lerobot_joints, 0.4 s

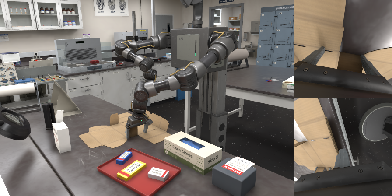R joints 87 18 -124 132 -62 -40 105, 370 -137 94, 23 13 -96, -97 -3 -24, 0. L joints 65 12 -83 55 -65 -7 37, 588 79 17, 0 -30 -95, 100 1 0, 110. Torso joints 939. Base. Camera 1173 1160 582, -50 -82 -28, -84 53 -4
{"right_j1.pos": 87.0, "right_j2.pos": 17.7, "right_j3.pos": -123.6, "right_j4.pos": 132.0, "right_j5.pos": -61.5, "right_j6.pos": -39.6, "right_j7.pos": 105.2, "right_grip.pos": 0, "left_j1.pos": 64.9, "left_j2.pos": 11.8, "left_j3.pos": -83.0, "left_j4.pos": 54.8, "left_j5.pos": -65.4, "left_j6.pos": -6.9, "left_j7.pos": 37.2, "left_grip.pos": 100, "t1.pos": 939.4, "forward.pos": 0.0, "left.pos": 0.0, "turn_left.pos": 0.0}

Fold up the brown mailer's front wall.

{"right_j1.pos": 82.3, "right_j2.pos": 25.7, "right_j3.pos": -125.7, "right_j4.pos": 119.0, "right_j5.pos": -56.5, "right_j6.pos": -25.3, "right_j7.pos": 87.2, "right_grip.pos": 1, "left_j1.pos": 64.7, "left_j2.pos": 11.7, "left_j3.pos": -83.5, "left_j4.pos": 54.2, "left_j5.pos": -65.0, "left_j6.pos": -6.6, "left_j7.pos": 36.1, "left_grip.pos": 100, "t1.pos": 938.8, "forward.pos": 0.0, "left.pos": 0.0, "turn_left.pos": 0.0}
